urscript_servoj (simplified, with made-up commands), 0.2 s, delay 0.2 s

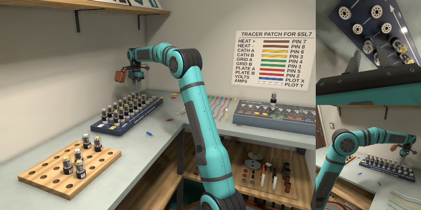R joints 56 23 73 0 83 -104, 527 -689 124, 0 -1 -100, -75 66 0, 42. Base. Camera 227 745 514, 11 -94 -33, -99 -11 -2
servoj([0.9745, 0.4060, 1.2754, -0.0045, 1.4504, -1.8187])
rq_move(159)
set_base([0.000, 0.000, 0.0000])

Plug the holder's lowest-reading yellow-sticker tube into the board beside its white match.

servoj([0.9075, 0.2927, 1.4006, -0.0055, 1.4401, -1.7515])
set_base([0.000, 0.000, -0.0002])
